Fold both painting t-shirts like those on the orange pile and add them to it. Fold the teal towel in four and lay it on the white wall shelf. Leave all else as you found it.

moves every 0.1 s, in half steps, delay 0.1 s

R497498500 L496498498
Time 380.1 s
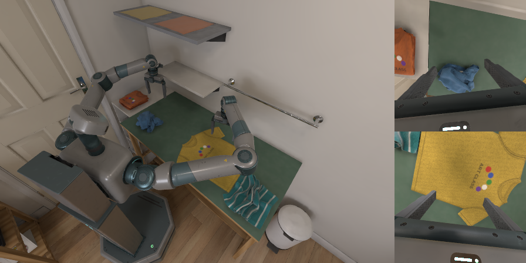C547 R547709436500600500408500539128e555654351 L429700532500600500592500461128e353651496

R496498501
R493498507 B499499498
R491496514500498500500 L499498499 B498498496
R488496522 B496496494
R483498529500496500500 B495495493
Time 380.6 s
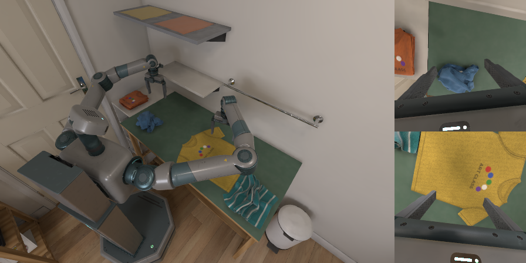C547 R547709435500600500408500539128e555653351 L430700531500600500592500460128e355651495

R478498539500496500500 B494494491
R474498545501494499500 B494494490
R470496554501494499500 B493493488
R466496561501494499500 B492492487
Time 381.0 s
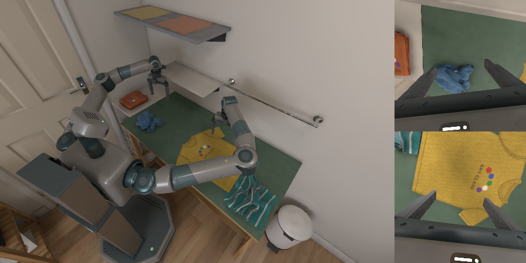C547 R547709435500600500408500539128e556651350 L437700526500600500591500458128e361651492

R465496566500492500500 B491491485
R461498570500492500500e480482580 B490490484
R459498577500492500500e477482582 B489490483
R456498580501492499500e476484587 B489489482
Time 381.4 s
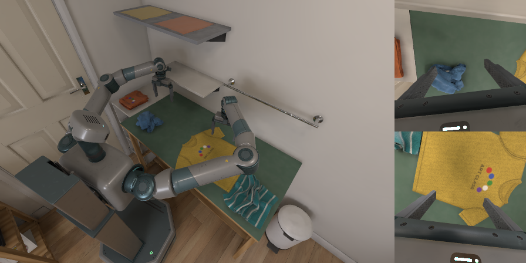C547 R548709434500600499408500539128e555648350 L446700519500600500589500454128e369651488

R455496584501490499500e474490591 B489489481
R455498587501490499500e471490593 B488488481
R453500588501490501500e468490593 B488488481
R452498590501490501500e465494596 B488488480
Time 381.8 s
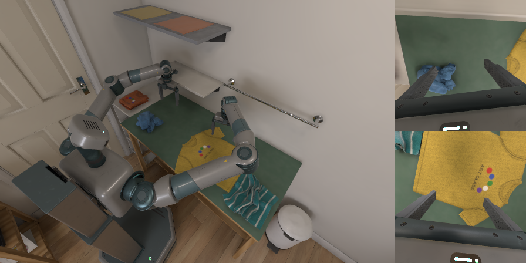C547 R548709434500600499408501539128e553646349 L458700509500600500586500449128e380651482

R452496590501490501500 B488489480
R452498590501490499500 B488488480
R452496590501490499500 B488488481
R453496585501492499500 B488489481
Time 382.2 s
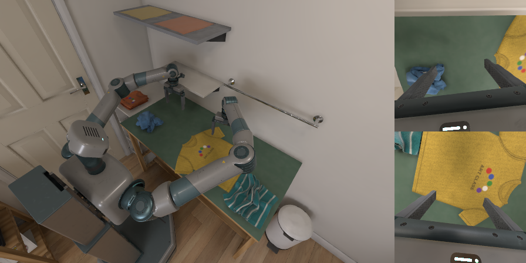C547 R548709434500600500408500539128e550645349 L469700498500600500583500444128e390651476

R456498583501492499500 B489489482
R456498580501492499500 B490489482
R459498577501492499500 B490490484
R464500570500492500500 B490491485
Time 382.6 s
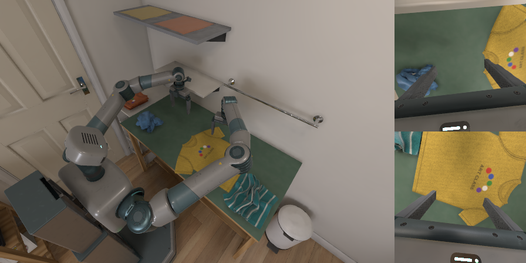C547 R548709434500600500408500539128e545646349 L479700487500600500580500440128e398651470

R464498565500492500500e458506570 B491492486
R467496556501494499500e461502565 B493492487
R472498552501494499500 B494493489
R476500546 B494494491
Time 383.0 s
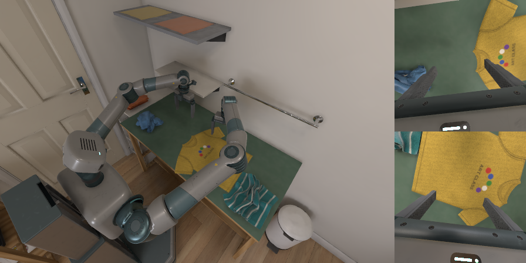C547 R547709435500600500408500539128e541646350 L486700479500600500577500436128e405650465

R480500537500496500500 B495496492
R482496527 B496497493
R486496521 B497497495
R492498512501498499500
